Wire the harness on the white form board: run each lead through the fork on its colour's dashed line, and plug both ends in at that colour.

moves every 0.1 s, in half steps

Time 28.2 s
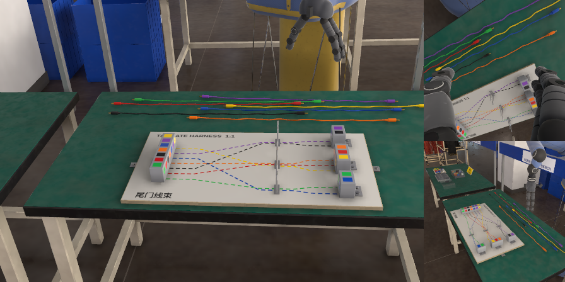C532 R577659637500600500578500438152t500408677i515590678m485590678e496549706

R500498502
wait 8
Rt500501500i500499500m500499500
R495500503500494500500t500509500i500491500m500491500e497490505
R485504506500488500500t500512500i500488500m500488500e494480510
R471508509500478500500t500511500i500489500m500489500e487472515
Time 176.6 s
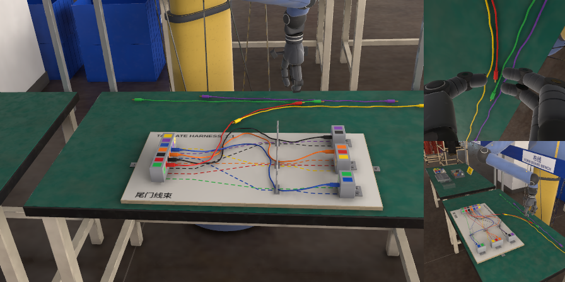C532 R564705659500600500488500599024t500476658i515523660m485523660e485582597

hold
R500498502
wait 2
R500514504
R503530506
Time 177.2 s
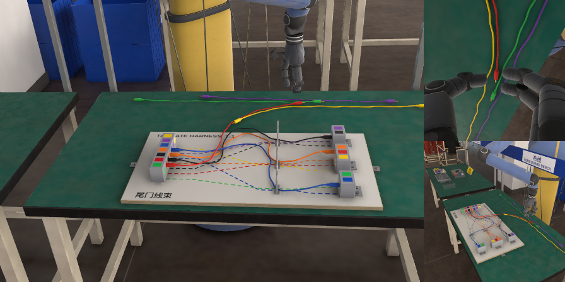C532 R564706659500600500488500599024t500476658i515523660m485523660e485583598

R503540508
R505544507
R505546507500502498500
R505542505
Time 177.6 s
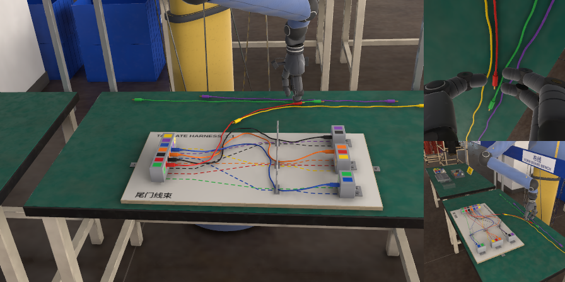C532 R565715660499600500488500599024t500476658i515523660m485523660e485590600

R501534508
R500524504
R500516504
R500512502
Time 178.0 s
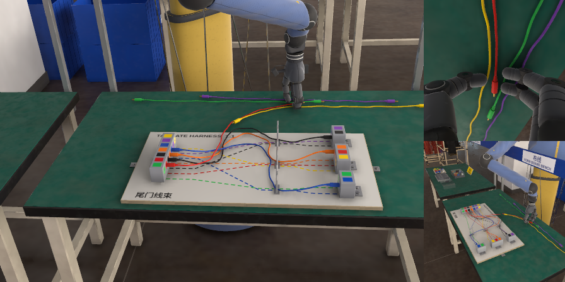C532 R565723661500600500489500599024t500476658i515522660m485523659e485594602

hold
hold
R498500500t500502500i500498501m500498501
R496496500t500504500i500496501m500496501e501490496
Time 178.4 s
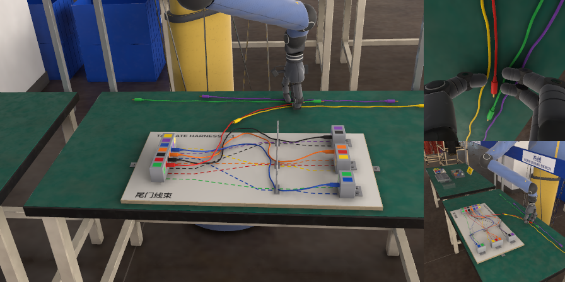C532 R565723661500600500488500599024t500476658i515522659m485522659e485594602

R496496500e502492498
Rt500504500i500495500m500496500
Rt500503500i500495500m500495500
Rt500503500i500495500
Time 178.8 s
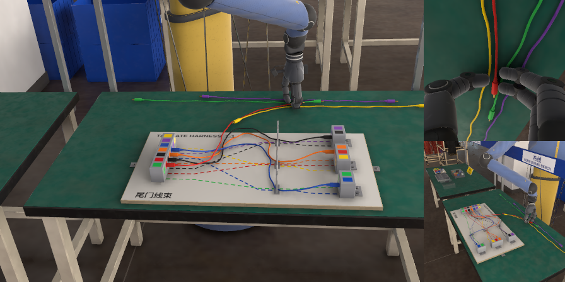C532 R565722661500600500489500599014t500481658i515517660m485517660e485593602

Rt500503500i500495500m500496500
Rt500504500i500495500m500495500
Rt500504500i500495500
Rt500504500i500495500m500495500
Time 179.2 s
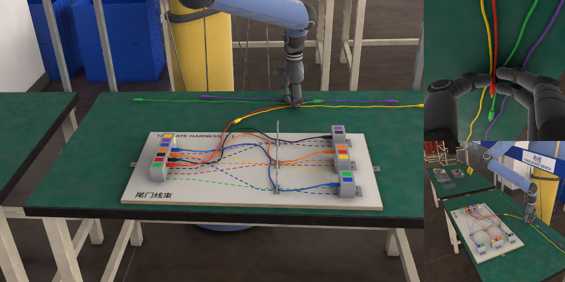C532 R565722661500600500489500599004t500485659i515511660m485512660e485593602

Rt500504500i500495500m500495500
Rt500504500i500495500m500495500
Rt500499500i500495500m500501500
Ri500495500
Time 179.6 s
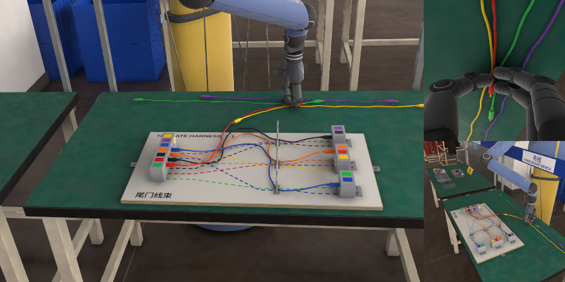C532 R565722661500600500489500599000t500486659i515507660m485510661e485593602

Rt500505497i500497498m500495498
Rt500509495i500496496m500492496
Rt500507496i500498497m500493497
Rt500507496
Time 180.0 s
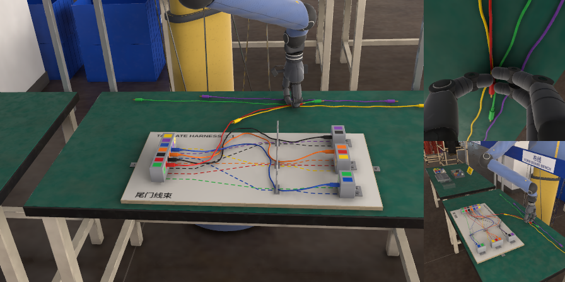C532 R565722661500600500489500599000t500486659i515505659m485510660e485593602

R500494504t500507496i500497498
R500488504t500508496m500493497
R500482502i500496498
R500480502t500509495m500492496
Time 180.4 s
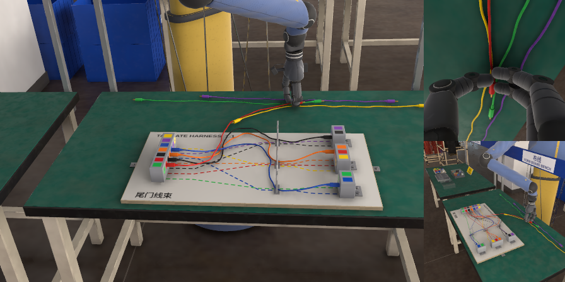C532 R565720661500600500489500599000t500487659i515505659m485510660e485592601

R500476504
R500476502t500510494i500495497m500491496
R500484502
Rt500511493i500494496m500490495
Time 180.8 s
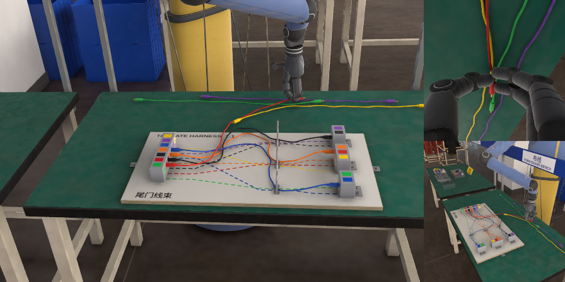C532 R565717660501600500489500599000t500487659i515504659m485511661e485590600

hold
hold
R500490500t500512492i500493496m500488494
R499478494500502500500t500513492
R496460482500504500500
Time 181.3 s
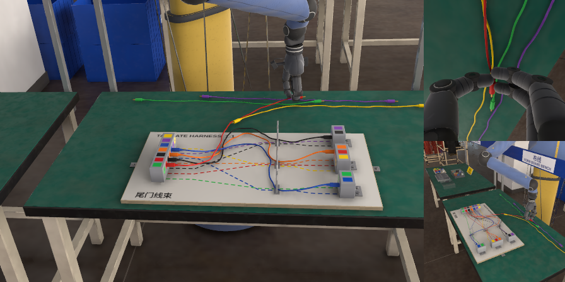C532 R565715660500600500489500599000t500487659i515504659m485511661e484588600

R490444471498504502500t500514491i500493495m500487493
R487428457498504502500i500492495m500486493
R482418452500504500500e454436473
R479414444500504500500t500515490i500491494
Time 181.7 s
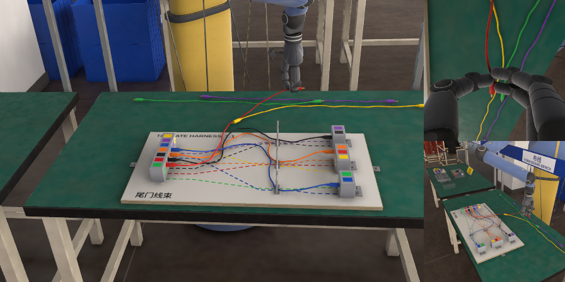C532 R562700651500600500492501600000t500487660i515503659m485511661e477578595

R479412444500504502500t500516489m500485492
R479412444500506502500
R479414444
R481412444500504500500t500517488i500490493m500484491
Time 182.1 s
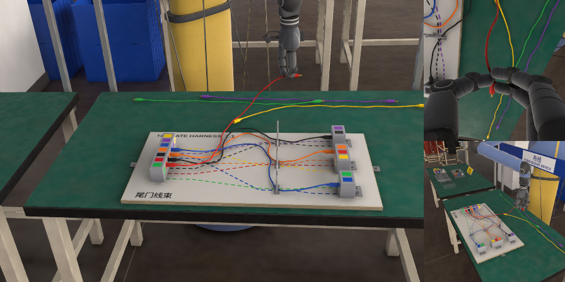C532 R557683639500600500496500600000t500488660i515503659m485511661e466564591

R481414444500506500500e446438491
R477418444500506502500
R475428443500504502500t500518487i500489493m500482490
R466458436500504502500e449434498
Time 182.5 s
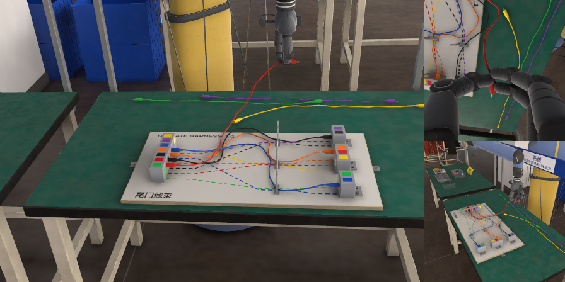C532 R551663625501600500500500600000t500488660i515503659m485511661e454552590

R457488431498504502500e452422500
R450508426498504500500e444454505
R444524422500506500500e431494511
R440532423500506500500e427512511
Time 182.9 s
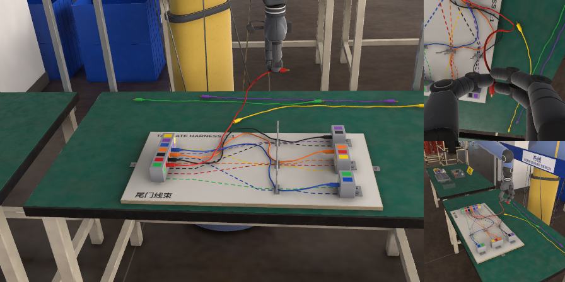C532 R540665608500600500503500600000t500488660i515502659m485511661e441542591

R442528421e433508512
R442530423498504500500e441514513
R446524422498506500500e449508512
R444530424498506500500e453510514
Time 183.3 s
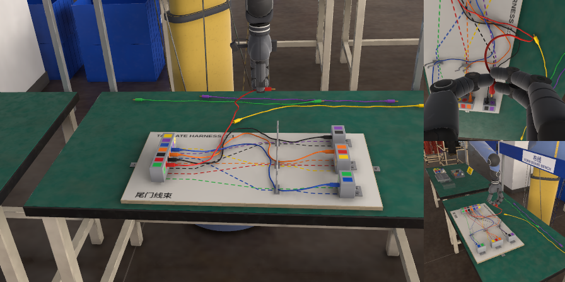C532 R529671592500600500506500600000t500488660i515502659m485511661e429543593

R442532425498504500500e455516514
R446530424498504500500e459520513
R453534429498504500500
R485534441
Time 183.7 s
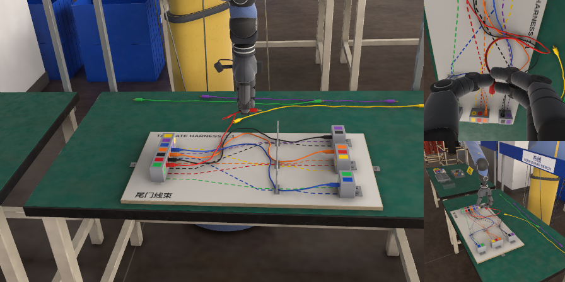C532 R516680573500600500510500600000t500488660i515502659m485511661e421547596

R521538457498502500500
R558546477498502500500
R581546490
R588540495
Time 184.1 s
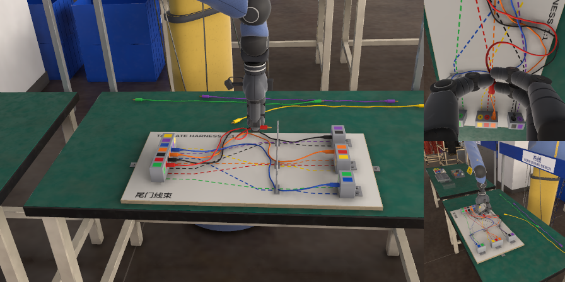C532 R526690565500600501511499599000t500488660i515502659m485511661e434553593

R586532493
R580522494t500519487e584522492
R574516495e578516494
R556508495
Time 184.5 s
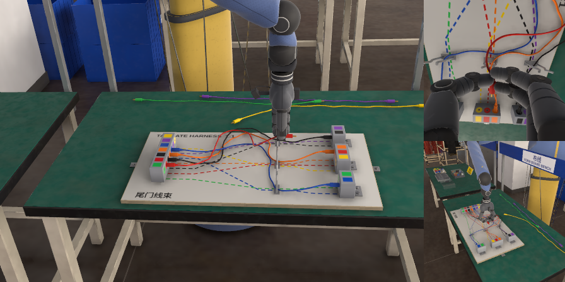C532 R543696563500600500511500599000t500488660i515502659m485511661e452558591

R536504499
R518498500
hold
hold
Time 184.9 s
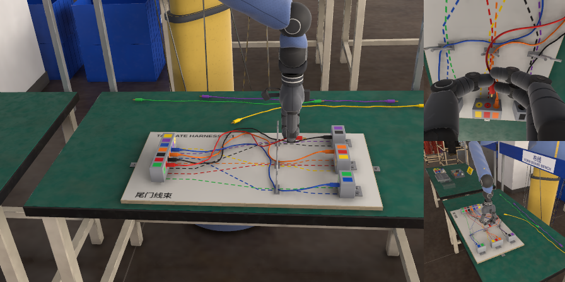C532 R548697563500600500511500599000t500488660i515502659m485511661e457559590

hold
hold
R501506508499500492500
R501516510498500486500
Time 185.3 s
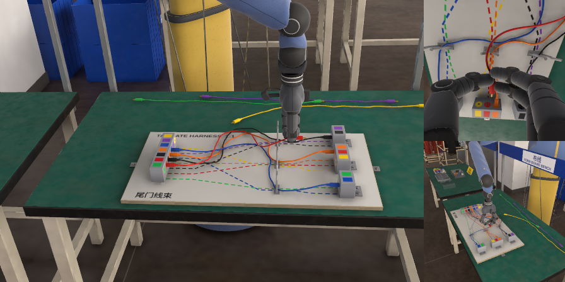C532 R549698563502600500511500599000t500488660i515502659m485511661e455559591

R499530508497500478500
R501540506496500470500
R501542508496500468500
R503538506497500472500
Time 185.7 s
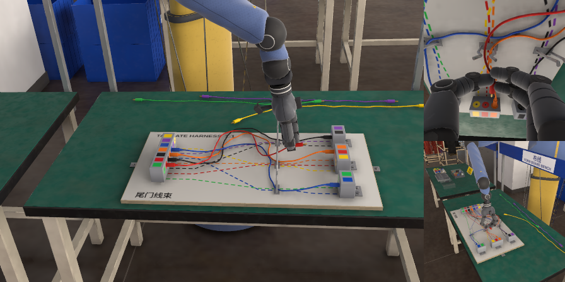C532 R549705564518598498511500599000t500488660i515502659m485511661e442566593

R507526507498500482500
R513516508501500492500
R524506499510498501500
R531500488519498508500e577502488
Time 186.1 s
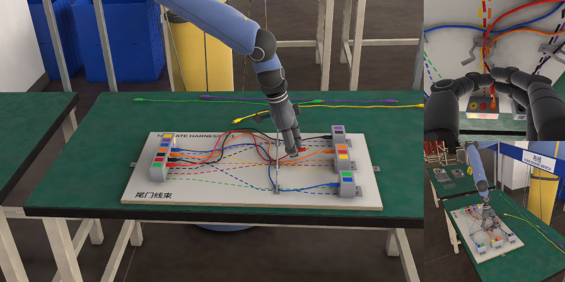C532 R553711564527596500510497599000t500488660i515502659m485511661e442570594

R537494477526496513500
R537494473530496514500
R537496477530496516500
R534500482528496517500e657528511
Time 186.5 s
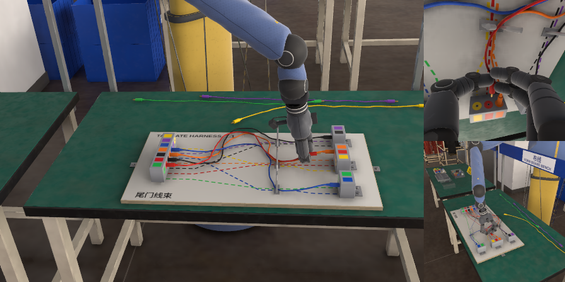C532 R560711559518596522509476597000t500488660i515502659m485511661e466570592

R527502491524496513500e640534521
R518502500515498510500
R508500503507500507500
hold
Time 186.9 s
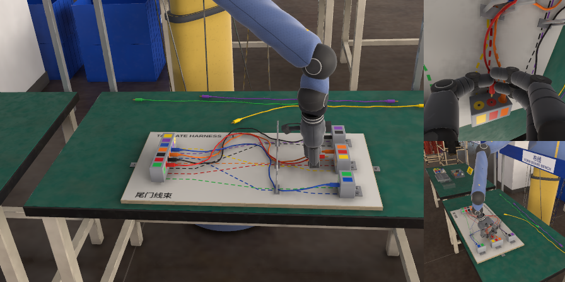C532 R565712558510593535510464593000t500488660i515502659m485511661e487574595

hold
hold
hold
R514498502500498500500t500521484i500488492m500480488
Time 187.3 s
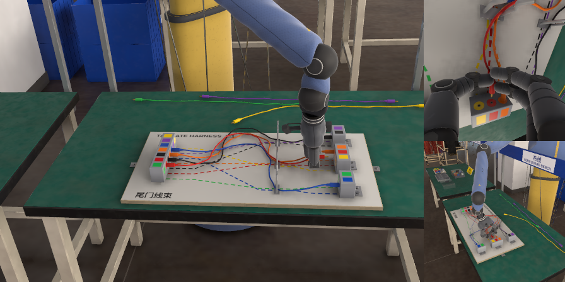C532 R565712558510593535510464593000t500488660i515502659m485511661e488574595

R527498503
R525498503500500498500i500487492
R516498502t500521484m500480488
R514496502
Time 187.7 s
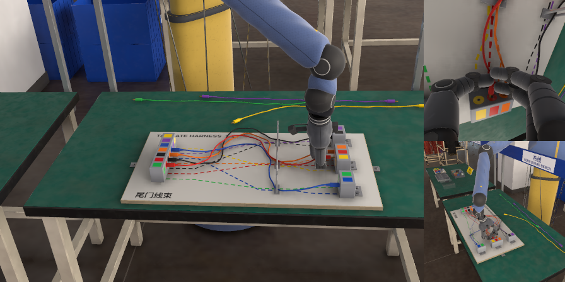C532 R569713557511593535509464593000t500488660i515502659m485510661e493576597

R519494504
R521492503
hold
hold
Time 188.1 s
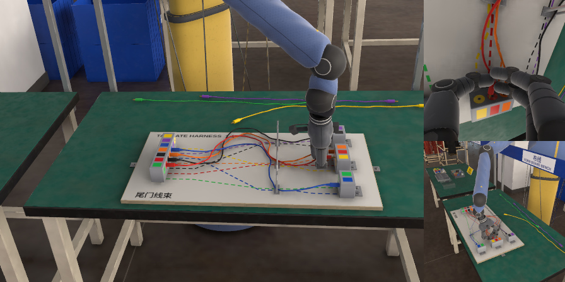C532 R570713557511593535510464593000t500489660i515502659m485510662e494576597

hold
hold
R501494506
R483496506500498502500
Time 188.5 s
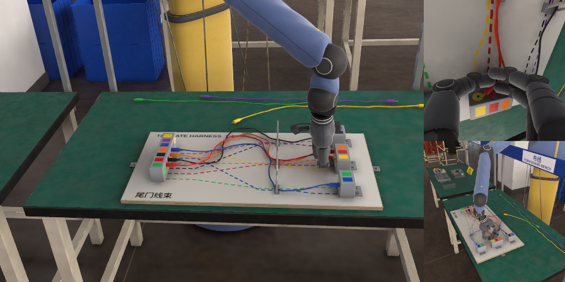C532 R571712558511593535509464593000t500490659i515499658m485510661e494576597

R482500504501496508500
R499496504501496512500
R511494505
R512494503499498504500
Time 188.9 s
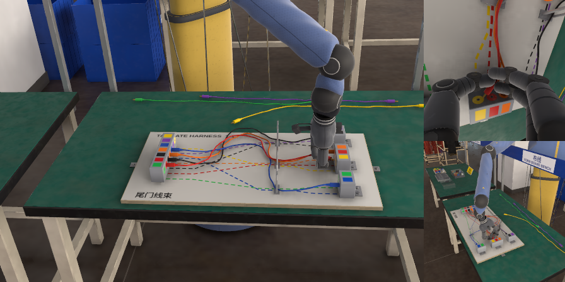C532 R570713558506593536509464593000t500490659i515499658m485510661e500576599

R512496502
R517494504
R515494504
hold
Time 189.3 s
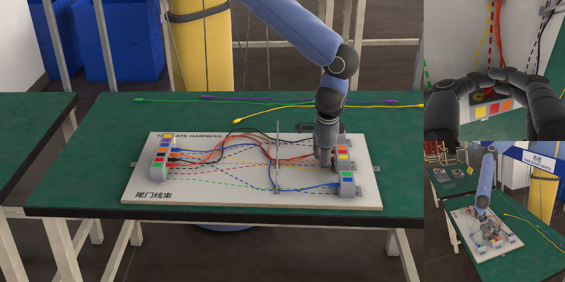C532 R572712557504593536510464593000t500491659i515499658m485510661e504576600

hold
hold
R513494506
R521492509
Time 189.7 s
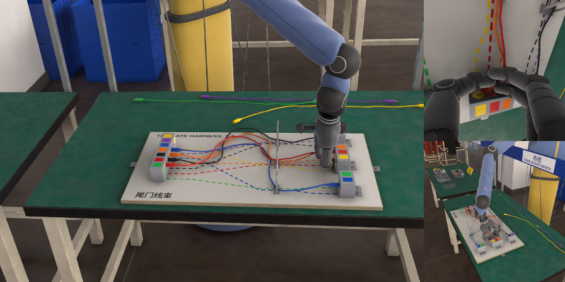C532 R573712557504593536510464593000t500491658i515498657m485510661e505576600

R528490513t500518487
R536486512t500516489i500492495m500482490
R533488510t500514491i500494496m500484491
Rt500512492i500496497m500486492
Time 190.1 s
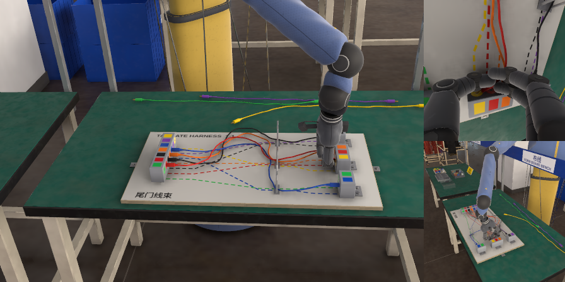C532 R574712558504593536512464593000t500491659i515498657m485509662e507577601

Rt500510493i500498498m500488493
Rt500507495i500499499m500490494
Rt500505497i500501501m500492496
R527490507t500503498i500502501m500493496
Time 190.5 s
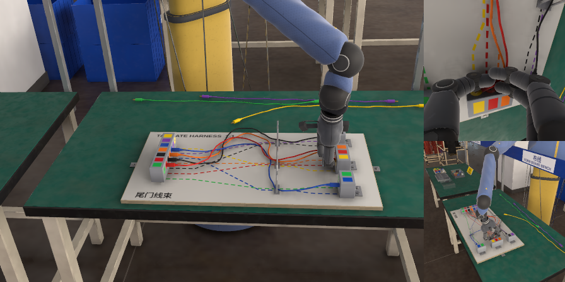C532 R574712558504593536512464593000t500490659i515500658m485512663e507577601

R513494504
R498498502
R498500502
R502498504
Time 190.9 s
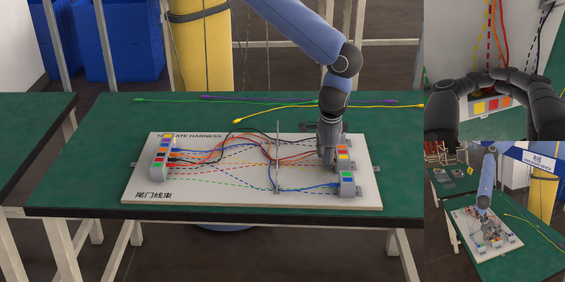C532 R574712558504593536510464593000t500490659i515501658m485512663e506577600

hold
R505494505
hold
R503496506t500500498i500505501m500495496
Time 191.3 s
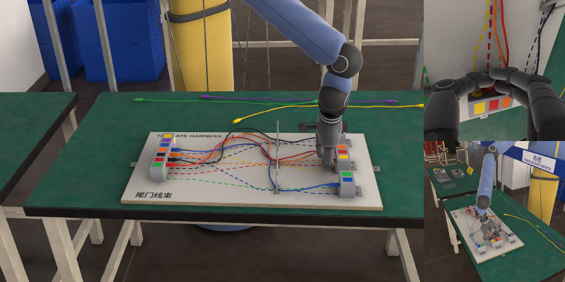C532 R574712557504593536510464593000t500490659i515501658m485512663e505576600

R501496506t500493499i500514502m500503497
Rt500487501i500515501m500509497
Rt500486502i500518502m500511498
Rt500490500i500512501m500510499
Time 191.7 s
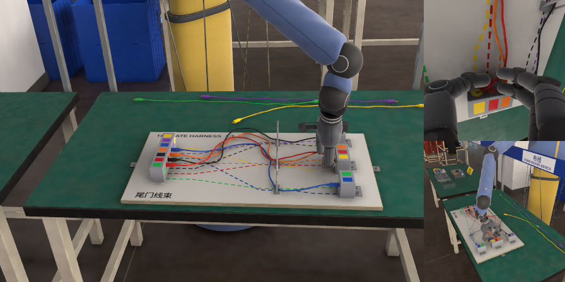C532 R574712557504593536509464593010t500481659i515513659m485516660e505576600

Rt500496499m500505500
R498488502t500500499m500501500
R498476498
R497462494498500500500
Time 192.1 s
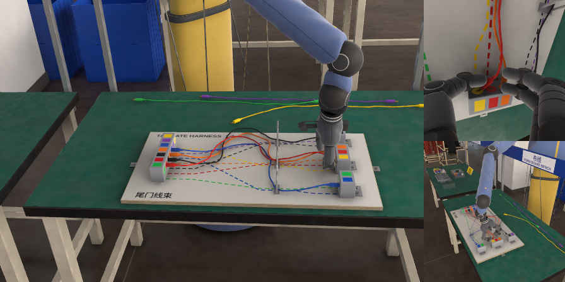C532 R574710557504593536509464593025t500475659i515523660m485523660e505575600

R493452495492502501500
R488444501484502502500
R483438508476502503500
R487442508474502503500
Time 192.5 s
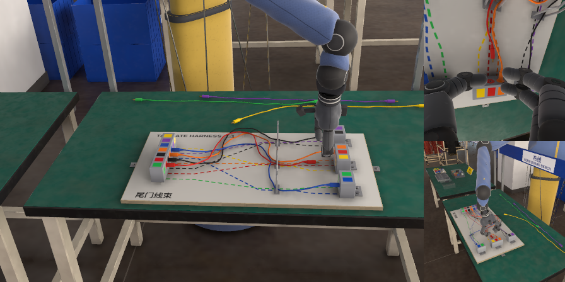C532 R571699556503597524511476596024t500476659i515523660m485523660e489565593

R491454507480502502500
R497472506490500501500
hold
hold
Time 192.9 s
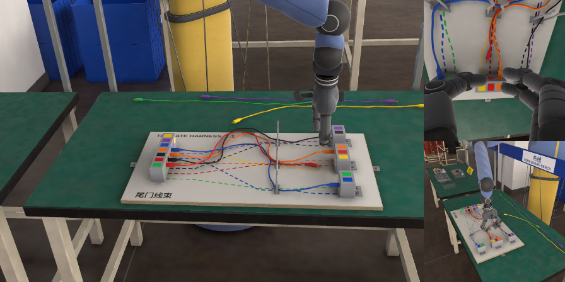C532 R570693556502599514511485598024t500476659i515523660m485523660e482560591

hold
hold
hold
R499496504
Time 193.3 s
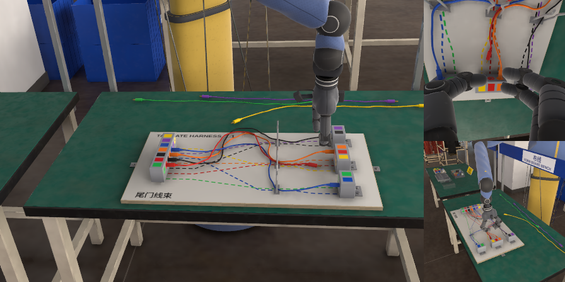C532 R570693556502599515511485598024t500476659i515523660m485523660e482560591

R499496506
hold
hold
R498496502
hold
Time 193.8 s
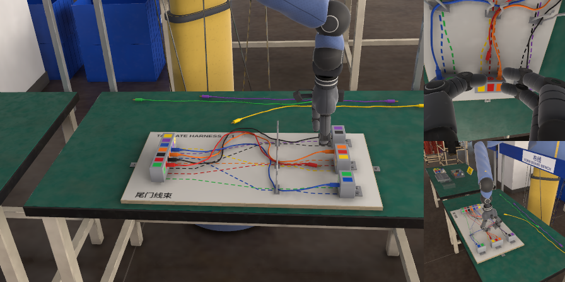C532 R570693556502599515511485598024t500476659i515523660m485523660e481560591

R495494505496500500500
R485488506492502501500
R475482507488502501500
R473482507486500502500
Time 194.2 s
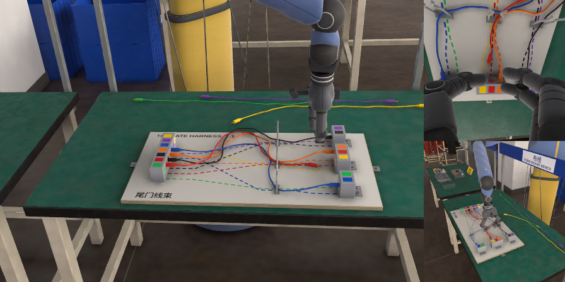C532 R567692556502599511512489599024t500476659i515523660m485522660e476558591

R477486509488500501500
R489490505
hold
hold
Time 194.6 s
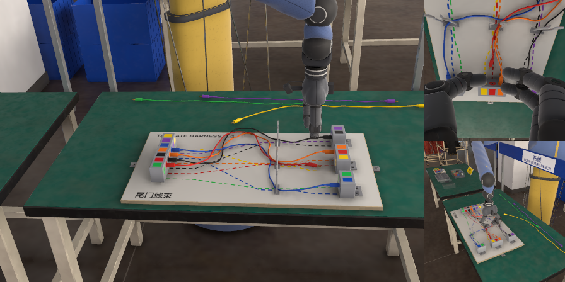C532 R564690557501600504512496599024t500476659i515523660m485523660e472556590

hold
hold
R495514505498506500500
R492534503496512500500
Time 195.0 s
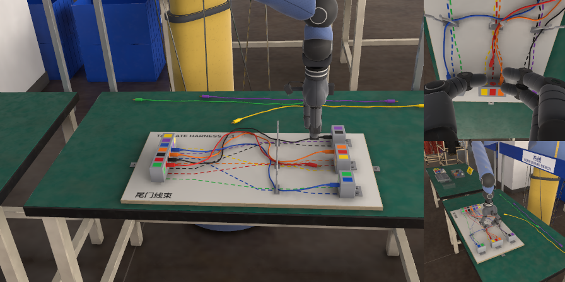C532 R564690557501600504513496599024t500476659i515523660m485523660e471557590

R488556503496518502500
R486566504494522503500
R488558503494518501500
R492542503496514499500
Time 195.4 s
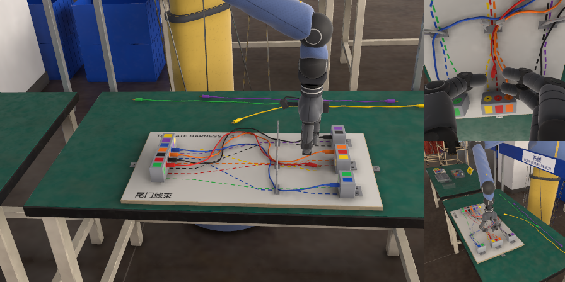C532 R561705557500600501528499596024t500476659i515523660m485523660e472566592

R497520504
R499502504498502500500
hold
hold
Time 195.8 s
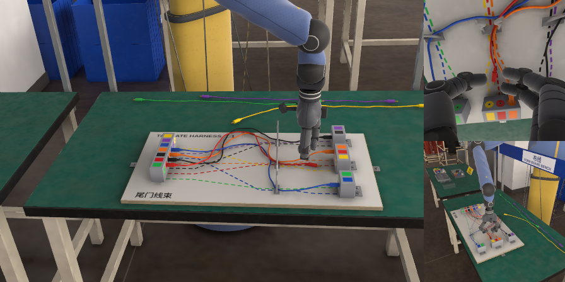C532 R560708557500600500531500595024t500476659i515523660m485523660e472568592

hold
hold
R502498502
hold
R502496502
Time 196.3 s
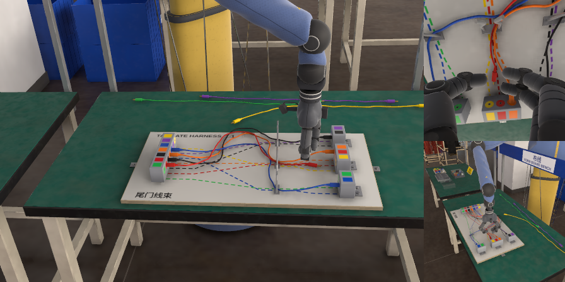C532 R560708557500600500531500595024t500476659i515523660m485523660e472568592

hold
R500496502
hold
R498504502
R500518504500502500500
R500530504
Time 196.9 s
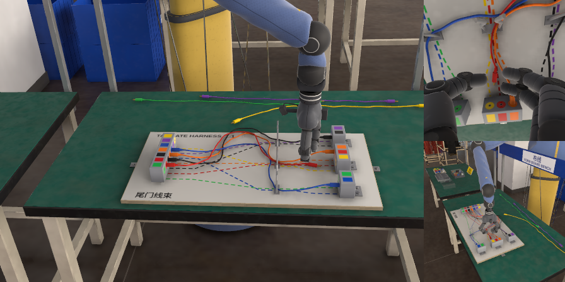C532 R560710557500600500532500595024t500476659i515523660m485523660e473569592

R500538504500504500500
R500534504
R498526502
R499518504
